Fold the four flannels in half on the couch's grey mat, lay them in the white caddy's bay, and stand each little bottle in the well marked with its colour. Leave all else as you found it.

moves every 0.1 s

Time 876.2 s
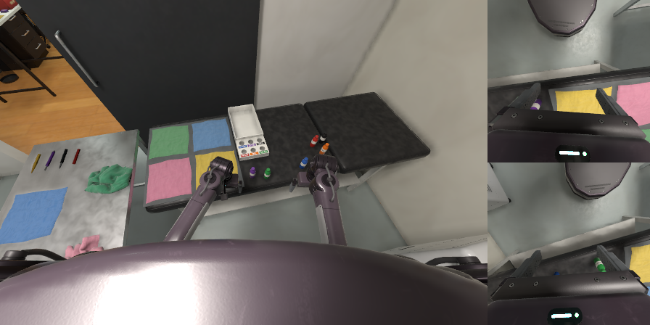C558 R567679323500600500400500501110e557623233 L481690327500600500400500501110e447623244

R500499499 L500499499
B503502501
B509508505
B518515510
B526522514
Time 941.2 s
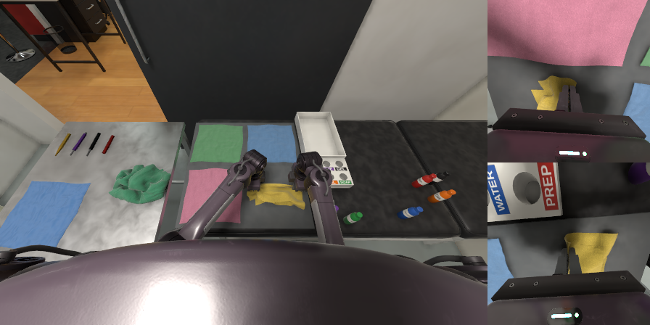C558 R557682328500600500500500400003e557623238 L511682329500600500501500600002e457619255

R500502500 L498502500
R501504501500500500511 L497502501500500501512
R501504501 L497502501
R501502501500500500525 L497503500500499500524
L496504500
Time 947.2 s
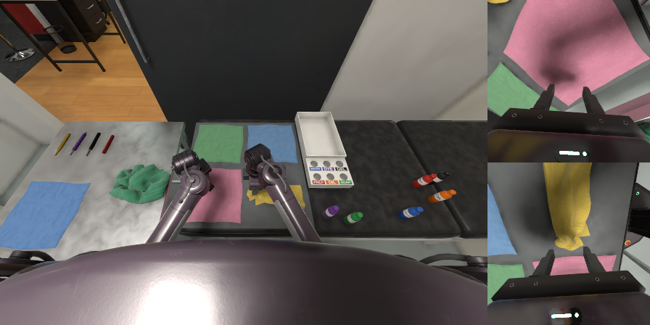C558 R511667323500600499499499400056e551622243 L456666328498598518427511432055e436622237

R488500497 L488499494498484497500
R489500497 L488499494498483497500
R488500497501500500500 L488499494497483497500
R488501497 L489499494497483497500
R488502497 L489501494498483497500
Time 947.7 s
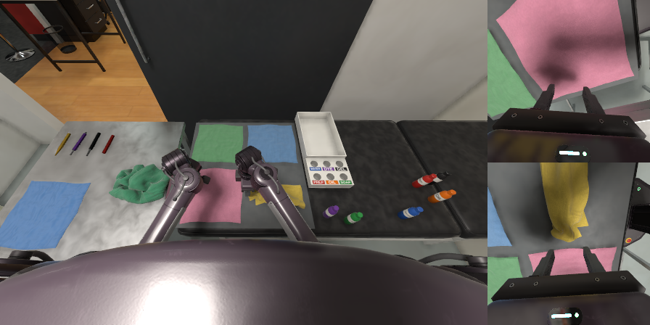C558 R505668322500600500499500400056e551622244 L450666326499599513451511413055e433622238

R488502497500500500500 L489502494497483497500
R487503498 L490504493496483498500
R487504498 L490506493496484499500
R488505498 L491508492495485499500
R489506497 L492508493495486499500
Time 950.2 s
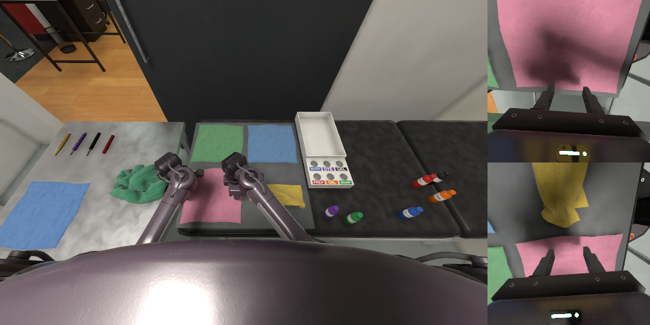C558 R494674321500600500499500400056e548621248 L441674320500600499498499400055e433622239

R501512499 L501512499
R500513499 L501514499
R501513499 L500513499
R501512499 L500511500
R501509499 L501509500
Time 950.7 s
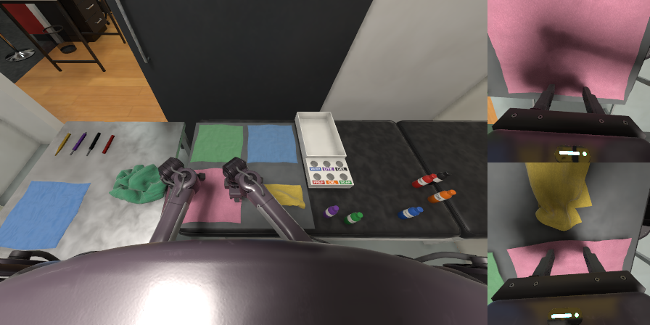C558 R494682320501600500499500400056e548621248 L441682320500600499498499400055e442623239

R500506500 L501507499
R501505499 L500504499
R500504499 L501503499
R500502499 L501502499
R500501499 L500501499
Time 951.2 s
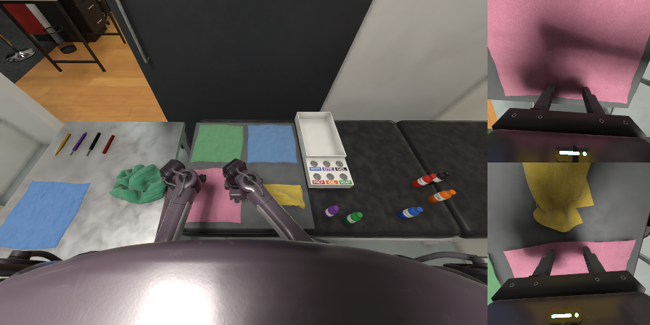C558 R494684321501600500499500400056e548621249 L441684320500600500498500400055e446623239

hold
hold
R500502499500500500490 L501501499500500500490
L501501499500500500490
L501501499500500500490
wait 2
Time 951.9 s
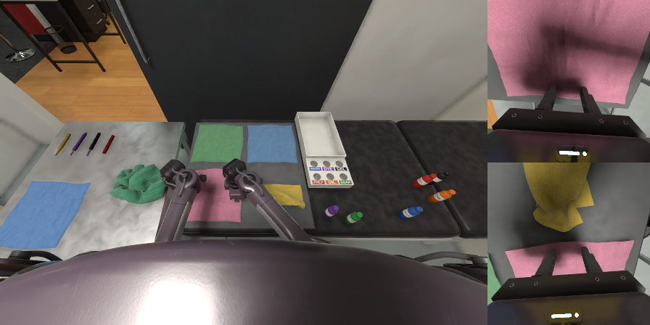C558 R493684321501600500499500400050e548621249 L441684320500600500498500400046e446623239

L500501499
R501502499500500500490 L500501499500500500492
R501502499500500500490
hold
hold
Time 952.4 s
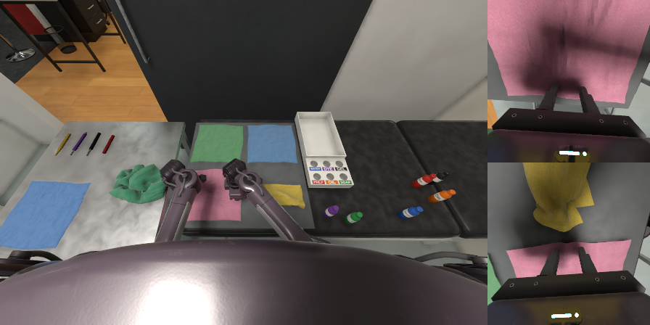C558 R493684321501600500499500400038e548621249 L441684320500600500498500400038e447623239

hold
hold
R501502499500500500490 L500501499500500500490
R501502499500500500490 L500501499500500500490
hold
hold
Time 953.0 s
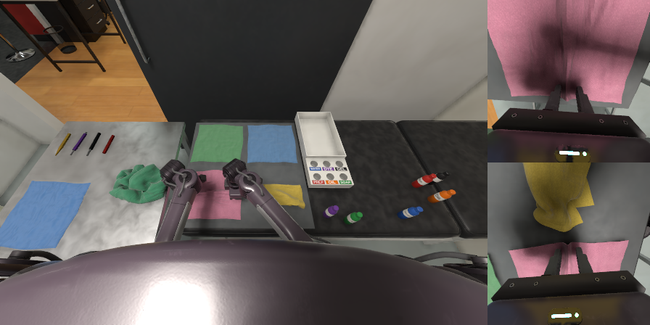C558 R493684321501600500499500400028e548621249 L441684320500600500498500400029e447623239

R501502499500500500492 L500501499499500500492
hold
hold
hold
hold
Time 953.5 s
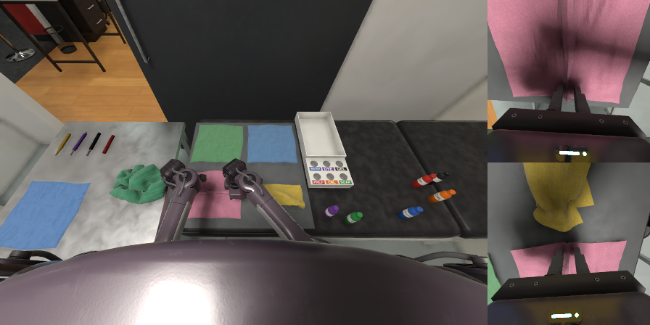C558 R493684321501600500499500400021e548621249 L441684320500600500498500400021e446623239

hold
R501502499500500500490 L500501499500500500490
R501502499500500500490 L500501499500500500490
L500501499500500500490
hold
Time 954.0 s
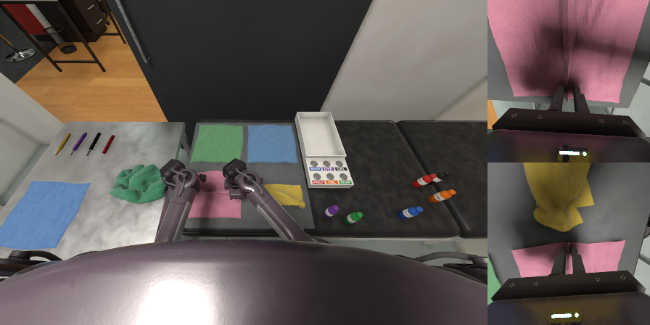C558 R493684321501600500499500400012e548621249 L441684320500600500498500400012e446623239

L500501499500500500494
L500501498500499500503
R501502499500500500494 L500501498500499500494
R501502499500500500494 L500501499500500500494
L500501498500500500493
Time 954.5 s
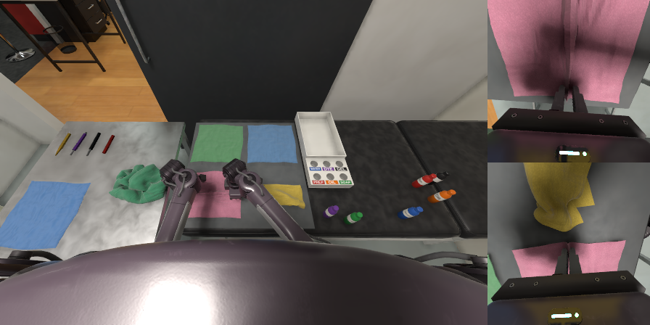C558 R493684321501600500499500400003e548621249 L441684320500600500498500400014e447623239

L500501498499500500493
L500501499499500500495
hold
hold
hold
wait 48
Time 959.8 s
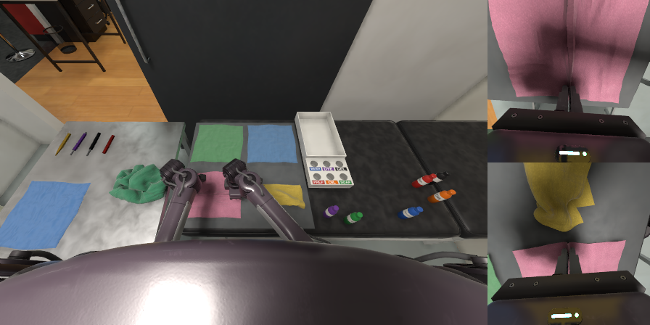C558 R493684321501600500499500400003e548621249 L441684320500600500498500400003e446623239

Re501499505
hold
Re501499508
Re501498511
Re500497511
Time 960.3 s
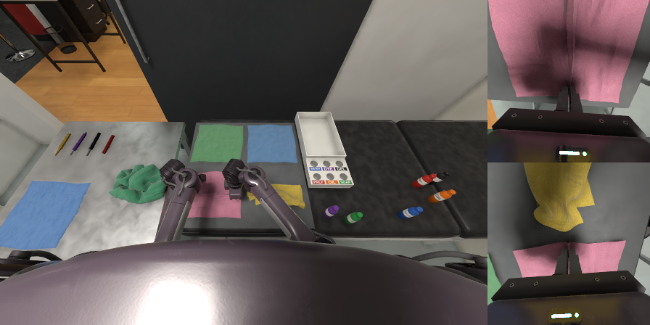C558 R493684321501600501499501400003e549620253 L441684320500600500498500400003e446623239

Re500497512
Re500496514
Re501495516
R501502499e502495517
Re503494519
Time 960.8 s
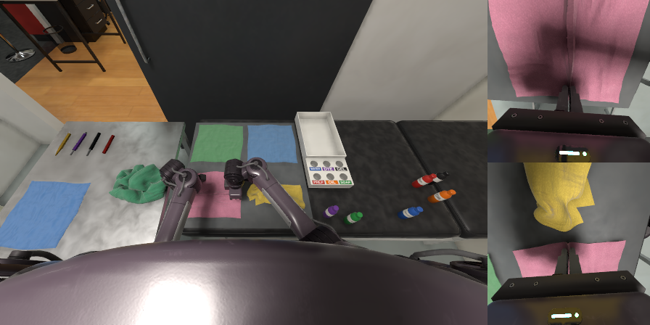C558 R493684321501600501499501400003e549618260 L441684320500600500498500400003e446623239

Re504492521
Re506491522
Re508490524
R501501499e509488525
Re510486525
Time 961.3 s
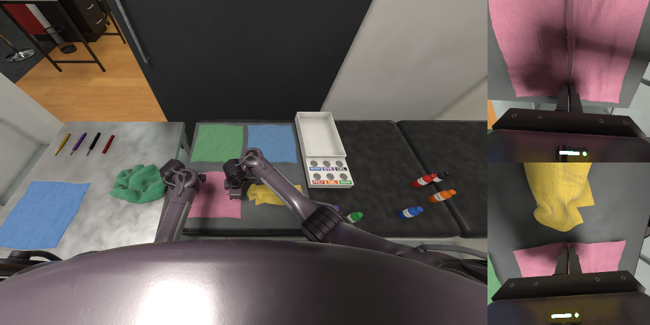C558 R493684321501600500499500400003e552614271 L441684320500600500498500400003e446623239

Re511485525
Re510484525
Re509484522 L500500498
R501498499 L500497498
R501494499 L501493499
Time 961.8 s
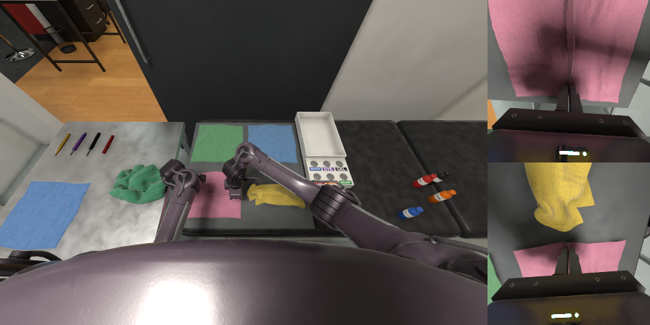C558 R493684321501600500499500400003e557606282 L441684320500600499498499400003e445623238

R500487498e502495506 L501487499
R499481497e506484518 L500482498
R500480497e509474528 L500481498501499500500
R501481497501500500500e509471528 L501481498
R502481496e508474522 L502481497501500500500
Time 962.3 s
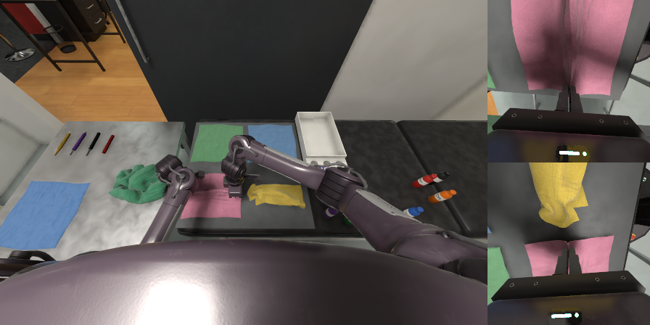C558 R493675319500600501499501400003e561597291 L441675319500600500499500400003e434622238

R501481495502500500500e506477517 L502481496502500500500
R501481495503500500500e506479514 L501482495503500500500
R501481495503499500500e505480513 L501481495503500500500e491498493
R502481495503499500500e504480512 L501481495503500500500
R502482495503500500500e503480511 L501481495503500500500
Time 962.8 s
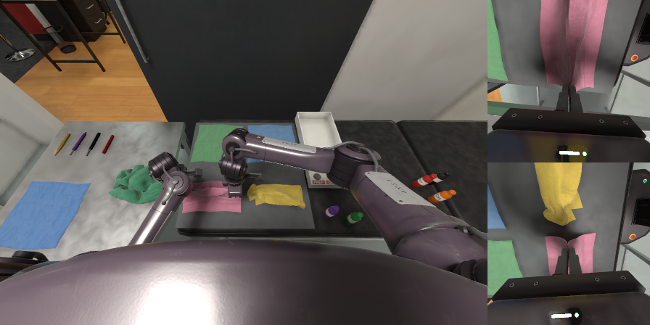C558 R494665317500600506500506400003e564585300 L442665317500600505499505400003e426621235

R501482495503500500500e502480510 L502482495503500500500
R501482494503500500500e501481509 L502483494504500500500
R502484492504500500500e501485507 L501485491504500500500
R501487488504500500500e501485507 L501487488505500500500
R501489486505500500500e499484507 L502488486505500500500
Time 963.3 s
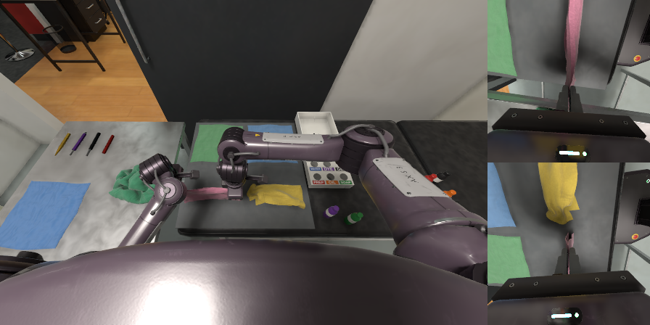C558 R494657314501599512500512401003e565575304 L442657314500599512499512401003e419618230

R501489485505500500500e497484506 L502489485505500500500
R501490484505500500500e495483506 L501490484505500500500
R502491484505500500500e493482506 L502491484505500500500e501496477
R502493484504500500500e491483505 L502494484504500500500e506496474
R501496483503500500500e489485504 L501496483503500500500
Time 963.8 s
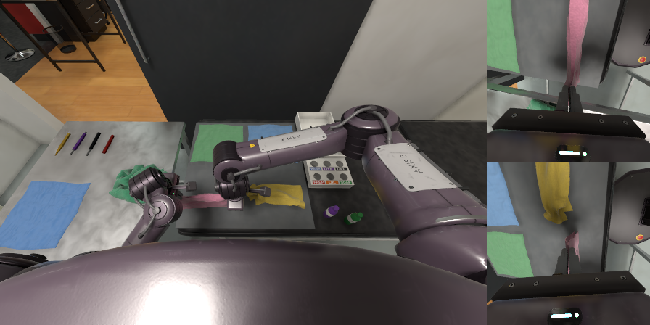C558 R495651305501597523500523403003e562566308 L443651305501598522499522402003e418615217

R500500482e488485504 L500499482
R501502482e488486503 L501502482
R501504484e491492502 L501505484
R501506488498500500500e493496500 L501507488499500501500
R501510496496500500500e499495501 L501509496496500501500
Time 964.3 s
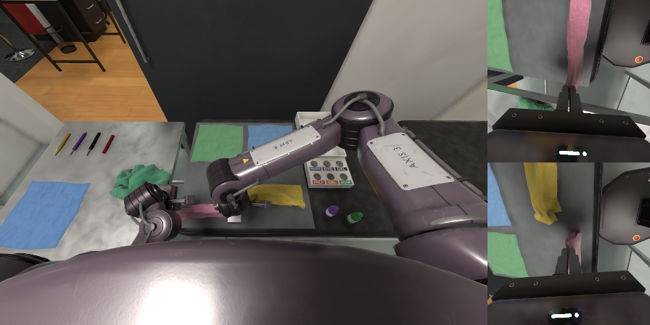C558 R495653296501597523500523403003e556560309 L443653297500597523499523403003e420613208

R501512504495500500500e504499500 L501512504494500500500
R500513509493500500500e509503500 L500514510493500500500
R501514510492500500500 L501513511493500500500
R501513511493500501500 L501512510493500500500
R501512510493500501500 L501512510493500500500
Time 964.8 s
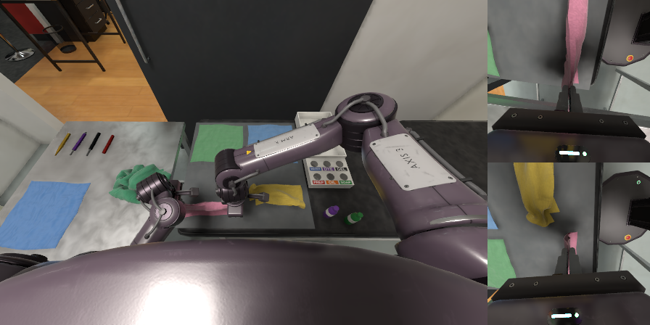C558 R495660300501599511500511401003e560561309 L443660301500599511499511401003e420616218

R501512510492500500500 L501512511493500500500
R501512511492500500500 L501511511493500500500
R501511512493500500500 L500511511492500500500
R501511512493500500500 L500511511492500500500
R501511511492500501500 L501511511493500500500
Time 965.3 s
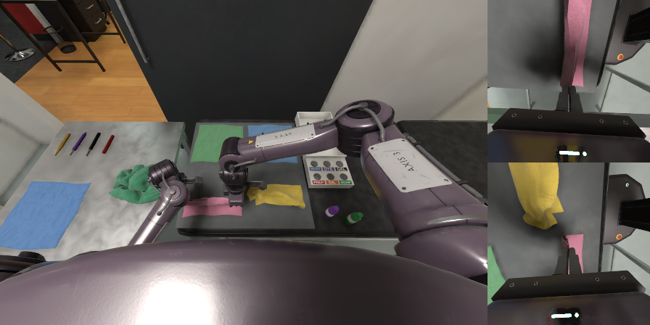C558 R495668308501600495500495400003e560565308 L443667308500600495499495400003e423619230

R501511511492500501500 L501511511493500500500
R501511511492500500500 L501511511492500500500
R500512511492500500500e485502499 L501511511492500500500
R500511511492500500500e482502499 L501510512492500500500
R501510512492500500500e482506497 L501510512491500500500
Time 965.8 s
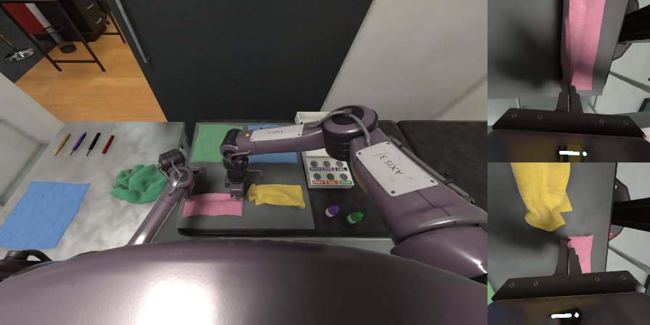C558 R495674314500598479500479402003e554567307 L443674315500598479499479402003e428621243

R502511511492500500500e478510496 L501510511491500500500
R502511511491500500500e473510493 L500510511492500500500
R501510511491500500500 L500510511492500500500
R501510510492500500500 L501510511492500501500
R501508507494501500500 L501507508494500501500
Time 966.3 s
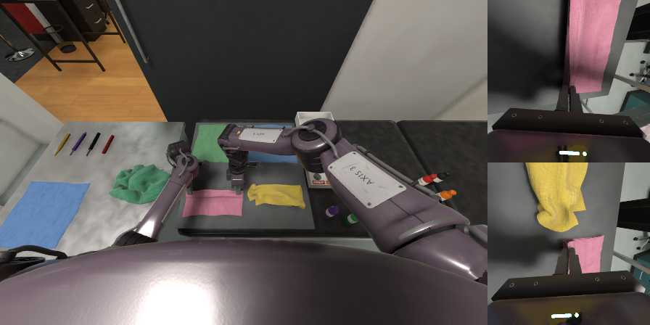C558 R495681321500593462500462407003e538574302 L443681321500593462499462407003e435619257

R501503505497501500500 L501504505496500500500
R501501503 L501501502
hold
hold
R502500498500500500500
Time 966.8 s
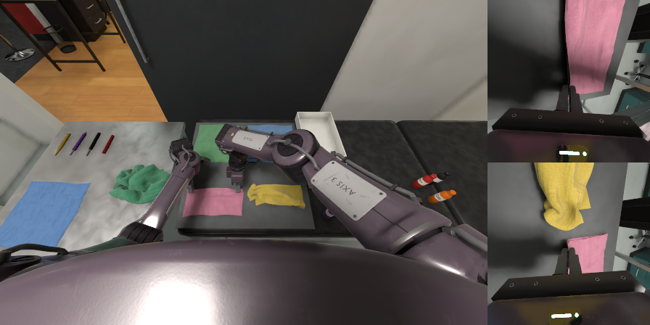C558 R495682323500591460499460409003e530576299 L443681323500591459499459409003e436618261

hold
hold
hold
R503500498500500500504 L500501498500500500504
hold
R502500498500500500507 L501500499501500500507
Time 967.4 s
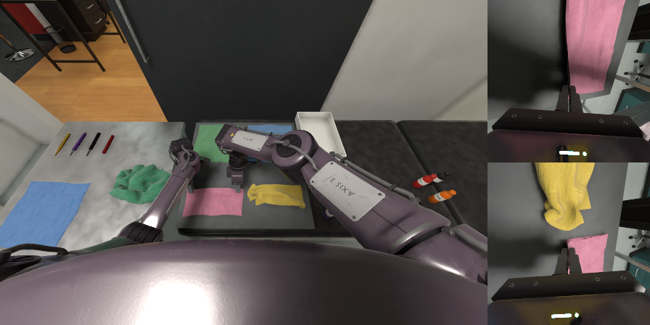C558 R495682323500591459500459409004e530576299 L443681323500591458499458409003e436618261

hold
R502498499500500500507 L501500499500500500514
R502497499 L500498500
R501497499501500500505 L500497501501500500505
R501497500 L501497501
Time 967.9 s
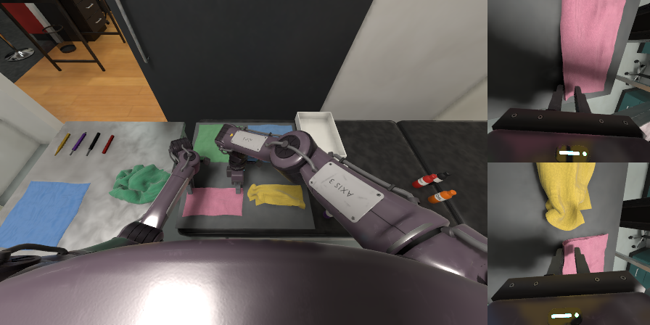C558 R495682324500591459500459409022e530576298 L443681324500591459499459409022e436618261

R502497501502500500500 L501497502502500500503
R502496504503500500500 L501497505503500500500
R503496506504500500504 L501497507504500501500
R503496506505500500500 L502496508505500501500
R504494507506500500500 L503494508506500500503
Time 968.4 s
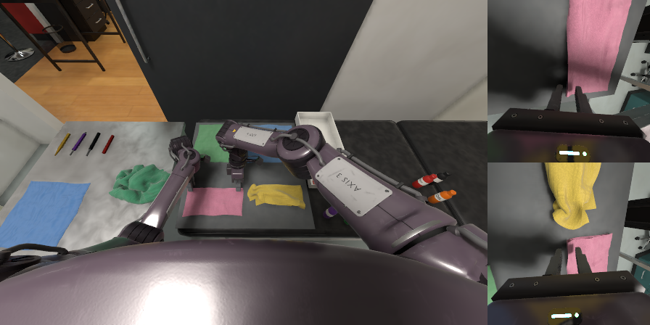C558 R495680327500594465500465406026e534574301 L443680327500594465500465406025e437618261

R504491507507500500500 L503491508508500500500
R505488508509500500504 L503489509509500500500
R505487508510500500500 L504488509510500500500
R506487507510500500504 L506487507510500500506
R508487505510500500500 L508487505510500500500
